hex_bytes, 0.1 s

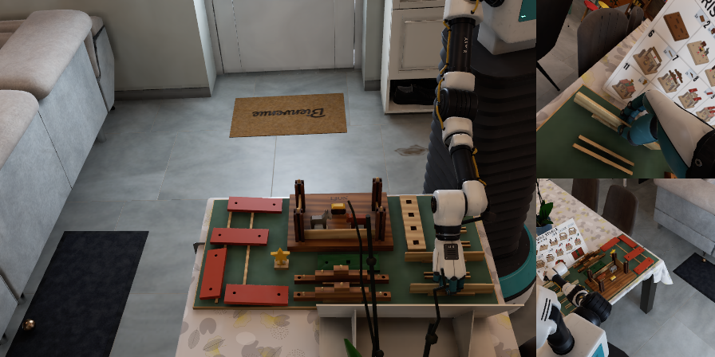R 369 1211 906, 0 100 0, -6 0 -100, 2, tips 15 38 124, 24 55 125, 7 54 125, -10 40 61, -21 40 55. Base. Camera 1254, -6 66 75, 100 9 0

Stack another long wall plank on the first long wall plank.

8027FA7B8800800800FFF800800800800800800800800800800800800800800800800800800
